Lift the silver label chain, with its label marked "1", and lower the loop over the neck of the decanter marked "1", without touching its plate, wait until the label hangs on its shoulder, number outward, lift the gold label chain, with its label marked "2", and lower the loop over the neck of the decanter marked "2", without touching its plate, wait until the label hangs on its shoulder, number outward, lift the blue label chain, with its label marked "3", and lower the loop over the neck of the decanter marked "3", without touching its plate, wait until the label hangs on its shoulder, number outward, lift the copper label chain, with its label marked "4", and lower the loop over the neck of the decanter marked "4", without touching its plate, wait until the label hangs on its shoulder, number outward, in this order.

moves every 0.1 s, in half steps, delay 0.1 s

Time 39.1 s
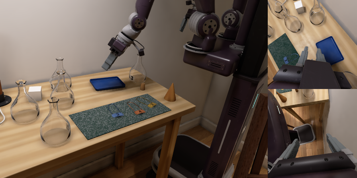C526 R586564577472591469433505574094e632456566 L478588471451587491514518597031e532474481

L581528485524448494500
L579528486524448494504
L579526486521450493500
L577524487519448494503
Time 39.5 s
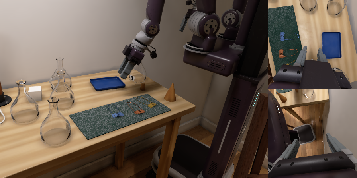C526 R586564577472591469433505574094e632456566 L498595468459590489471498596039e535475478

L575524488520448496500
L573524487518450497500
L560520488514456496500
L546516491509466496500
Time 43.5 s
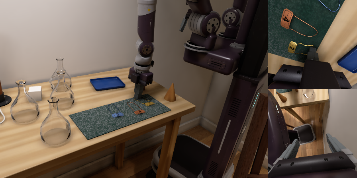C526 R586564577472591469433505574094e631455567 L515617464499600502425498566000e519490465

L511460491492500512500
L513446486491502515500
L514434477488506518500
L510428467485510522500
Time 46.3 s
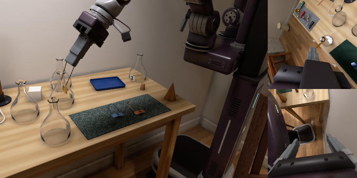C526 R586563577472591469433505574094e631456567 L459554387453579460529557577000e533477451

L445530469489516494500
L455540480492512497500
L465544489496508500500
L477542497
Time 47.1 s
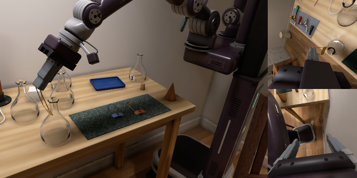C526 R586564577472591469433505574094e631456567 L442569379452578460544561566000e520498443

hold
hold
hold
hold
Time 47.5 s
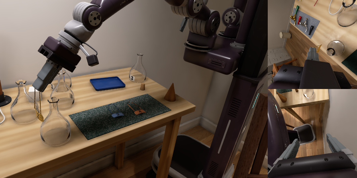C526 R586564577472591469433505574094e631456567 L442570379451578460543561566000e520499443

hold
hold
hold
hold
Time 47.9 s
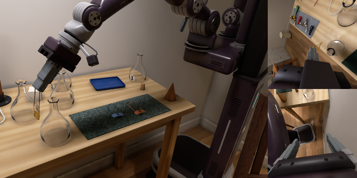C526 R586564577472591469433505574094e631456567 L442570379451578460543561566000e520499443

hold
hold
hold
hold
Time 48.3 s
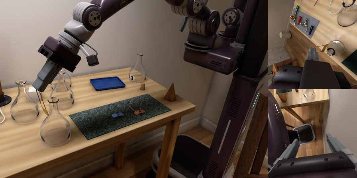C526 R586564577472591469433505574094e631456567 L442570379451578460543561566000e520499443

hold
hold
hold
hold
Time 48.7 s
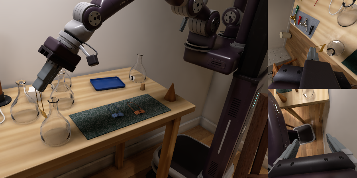C526 R586564577472591469433505574094e631456567 L442570379451578460543561566000e520499443

hold
hold
hold
hold
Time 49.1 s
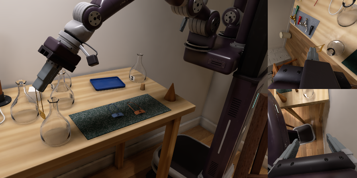C526 R586564577472591469433505574094e631456567 L442570379451578460543561566000e520499443

hold
hold
hold
hold
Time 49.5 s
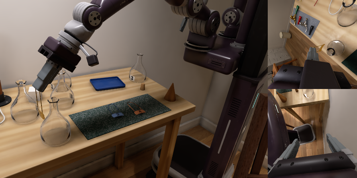C526 R586564577472591469433505574094e631456567 L442570379451578460543561566000e520499443

hold
hold
hold
hold
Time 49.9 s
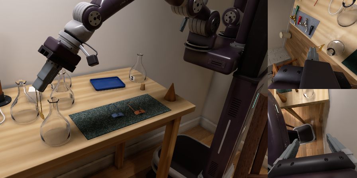C526 R586564577472591469433505574094e631456567 L442570379451578460543561566000e520499443

hold
hold
hold
hold
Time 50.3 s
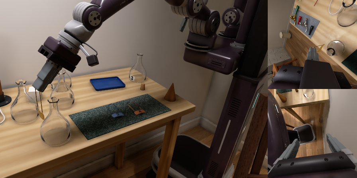C526 R586564577472591469433505574094e631456567 L442570379451578460543561566000e520499443

hold
hold
hold
hold
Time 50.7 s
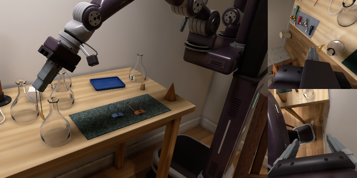C526 R586564577472591469433505574094e631456567 L442570379451578460543561566000e520499443

hold
hold
hold
hold
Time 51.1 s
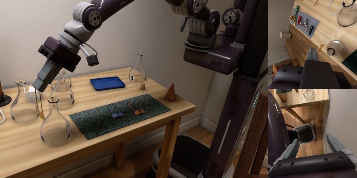C526 R586564577472591469433505574094e631456567 L442570379451578460543561566000e520499443

L512498519503500501500
L525500537
L532498545503500501500
L535502546504500498500
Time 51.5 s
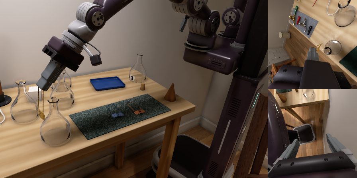C526 R586564577472591469433505574094e631456567 L445570383451578461543560567000e522495444

L533510542505502496500
L532518539506502493500
L530526535506502493500
L527536532506502493500
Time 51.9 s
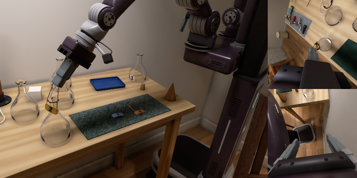C526 R586564577472591469433505574094e631456567 L452573392452580464545558569000e525487448

L521542524504500494500
L516546517504500494500
L509546511
L505540507503502497500
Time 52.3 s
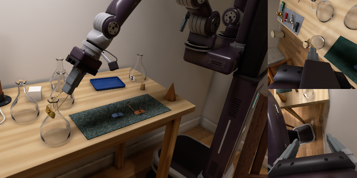C526 R586564577472591469433505574094e631456567 L456582397456583467548553570000e524489448

L504522505
L503506503500500500500
hold
hold
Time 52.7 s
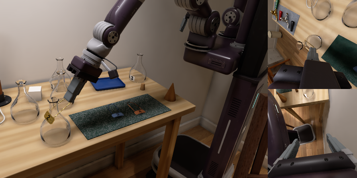C526 R586564577472591469433505574094e631456567 L457588398457584468549552570000e522492447

hold
hold
L501496502500500500511
hold
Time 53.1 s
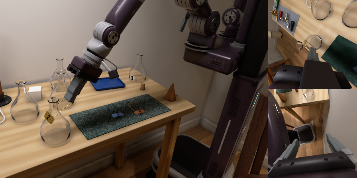C526 R586564577472591469433505574094e631456567 L457588398457584468549552570000e522492447

hold
L502498499
hold
hold
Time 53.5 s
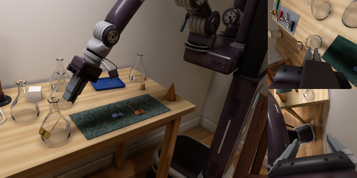C526 R586564577472591469433505574094e631456567 L457588398457584468549552570011e522492447

hold
L503472503496498506500
L505450507496496510505
L513448521502488514500
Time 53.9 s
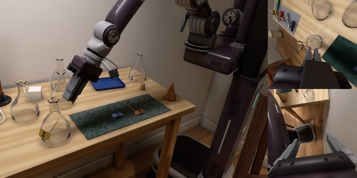C526 R586564577472591469433505574094e631456567 L457587398457584468548552570011e523490448

L524462536512478517510
L532492549523468512500
L536520559530464509508
L540536563533462506500
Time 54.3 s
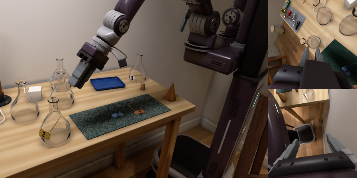C526 R586564577472591469433505574094e631456567 L462578405452581466529552580023e527482453

Re500498500 L542540567533462506509e510504524
Re500496500 L545540570532462504500e514510527
L548540573533462501508
L547540574533460501500
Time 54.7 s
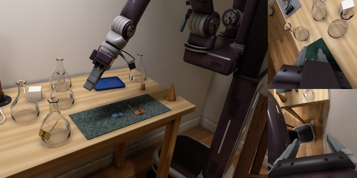C526 R586564577472591469433505574094e631455567 L470587420458586472501532595040e529482458

L547542574530458500508
L546542572528460499500
L543538566527462497505
L536530554523470497500
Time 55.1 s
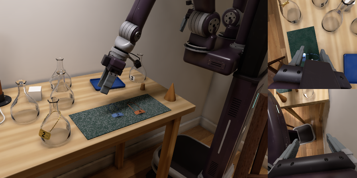C526 R586564577472591469433505574094e631455567 L480596436465591479470510595056e531484464

L525520539514478498500
L513510521508488499500
hold
hold
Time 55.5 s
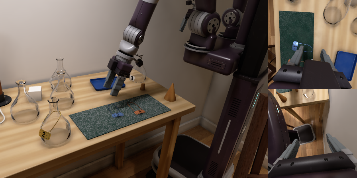C526 R586564577472591469433505574094e631455567 L486601445469594484454500589061e531485467

hold
L503498501
hold
hold
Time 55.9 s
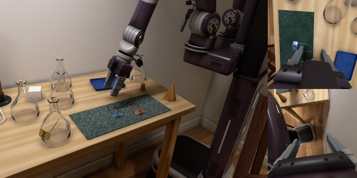C526 R586564577472591469433505574094e631455567 L486601445469594485454499589061e531486467

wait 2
L503510501505502491500
Re500502500 L503522503509502481500e437496470
L506532504511502474500e444510476
L506536504512504471500e463530485
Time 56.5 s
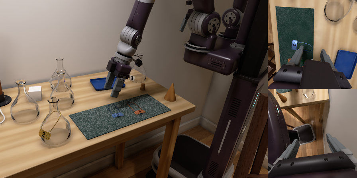C526 R586564577472591469433505574094e631455567 L486604445476596489455499589061e525485463

Re500502500 L506532504512504473500e470536485
L507530506512502477500
L505528502509502485500
L503524501506502493500
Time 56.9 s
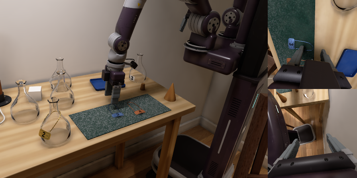C526 R586564577472591469433505574094e631455567 L487611446494600498457499590061e517492460

L501512502
hold
L503498501
hold
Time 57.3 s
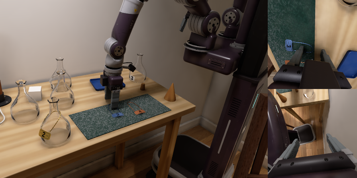C526 R586564577472591469433505574094e631455567 L487615446499600502458498591061e516496459

hold
hold
L500500500
L497502499
L497508499
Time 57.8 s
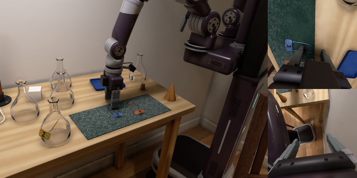C526 R586564577472591469433505574094e631455567 L487615446499600502458498591061e516496459

L500510500
L503506501
hold
hold
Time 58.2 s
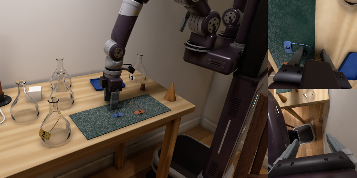C526 R586564577472591469433505574094e631455567 L487617446499600501458499591061e515497458

hold
L503500501
L503500501501500502460
L503500501501500502460
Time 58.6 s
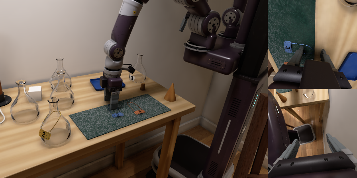C526 R586564577472591469433505574094e631455567 L487617446499600501458499591061e515497458

L503500501502500499460
L501500502500500500484
hold
hold
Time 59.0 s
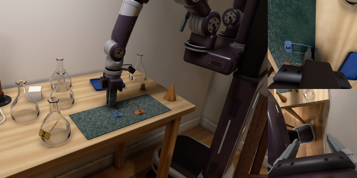C526 R586564577472591469433505574094e631455567 L487617445499600501458499591012e515497458

hold
L501500502502500499488
hold
hold
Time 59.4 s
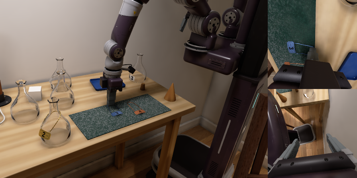C526 R586564577472591469433505574094e631455567 L487617446500600502458498591000e515498458

hold
L502494499497500503500
L503484497493500505500
L505470491492500508500
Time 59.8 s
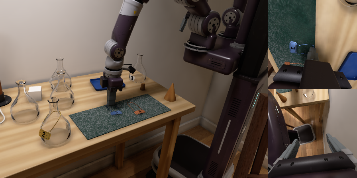C526 R586564577472591469433505574094e631455567 L487616445498600500458499591000e515497458

L510456487492500512500
L513444486492500517500
L518432490491500519500
L522428501491500519500
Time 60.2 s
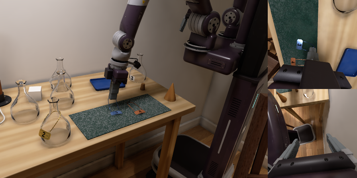C526 R586564577472591469433505574094e631455567 L489606443488599494458500591000e521488460

L525430518492500517500
L530436535494500511500
L533440551499502507500
L535446566502502504500
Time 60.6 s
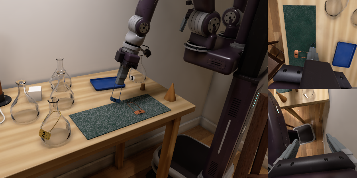C526 R586564577472591469433505574094e631455567 L495592448477597488458501591000e533474466

L537450578505502502500
L540454583506502499500
L539458586507502497500
L539460588508502494500e564472549
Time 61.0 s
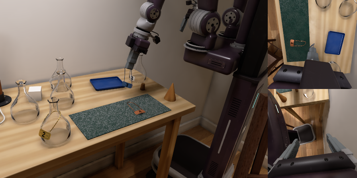C526 R586564577472591469433505574094e631455567 L504581464475596491459497591000e545464477

Re500500500 L539464588508504492500e568480543
L542468589509504492500e562484532
L545472590512502486500e548484525
L541478587511502485500e536490519
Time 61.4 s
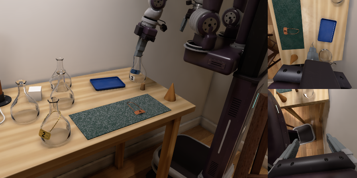C526 R586564577472591469433505574094e631455567 L513574482479598497461495592000e559459486

L537484582509502485500e526494515
L531488574505500487500e514496512
L526492561504500490500e505498511
L518494547505500491500e499500507
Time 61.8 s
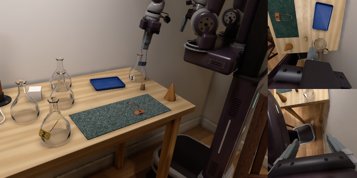C526 R586564577472591469433505574094e631455567 L519571497487599500461495592000e566457490

L509496531e498500505
L503498518e497500503
Le496502502
hold
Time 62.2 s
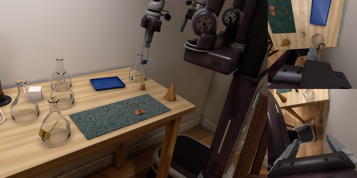C526 R586564577472591469433505574094e631455567 L522570504491600502460495592000e566457492

hold
hold
hold
hold
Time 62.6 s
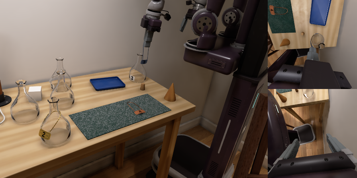C526 R586564577472591469433505574094e631455567 L522570504491600502460495592000e566457492

hold
hold
hold
hold
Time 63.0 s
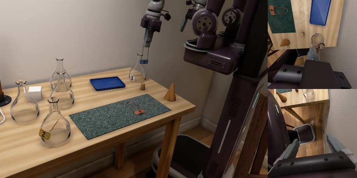C526 R586564577472591469433505574094e631455567 L521570504491600502460495592000e566457492

hold
hold
hold
hold
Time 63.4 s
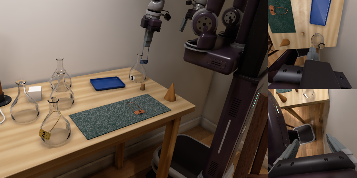C526 R586564577472591469433505574094e631455567 L521570504491600502460495592000e566457492

hold
hold
hold
hold
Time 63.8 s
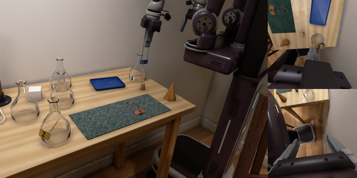C526 R586564577472591469433505574094e631455567 L521570504491600502460495592000e566457492

hold
hold
hold
hold
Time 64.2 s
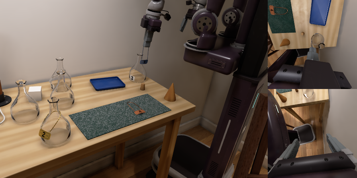C526 R586564577472591469433505574094e631455567 L521570504491600502460495592000e566457492

hold
hold
hold
hold
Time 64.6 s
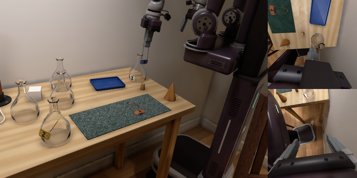C526 R586564577472591469433505574094e631455567 L521570504491600502460495592000e566457492

hold
hold
hold
hold
